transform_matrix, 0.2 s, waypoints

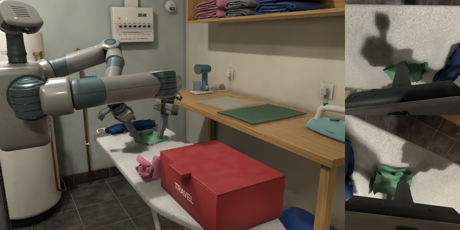R 616 7 898, -25 0 -97, 24 -97 -7, 0. L 509 25 898, 47 6 -88, -14 99 0, 0. Base. Camera 38 -1261 1369, 44 86 -25, 89 -46 -2
right matrix: 0.939 0.237 -0.251 0.616 0.246 -0.969 0.004 0.007 -0.242 -0.066 -0.968 0.898; gripper: 0.000
left matrix: -0.874 -0.135 0.466 0.509 -0.118 0.991 0.065 0.025 -0.471 0.001 -0.882 0.898; gripper: 0.000
base: 0.000 0.000 0.000

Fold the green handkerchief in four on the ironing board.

right matrix: 0.938 0.237 -0.252 0.615 0.246 -0.969 0.004 0.007 -0.243 -0.066 -0.968 0.898
left matrix: -0.876 -0.140 0.461 0.510 -0.125 0.990 0.064 0.029 -0.466 -0.002 -0.885 0.895
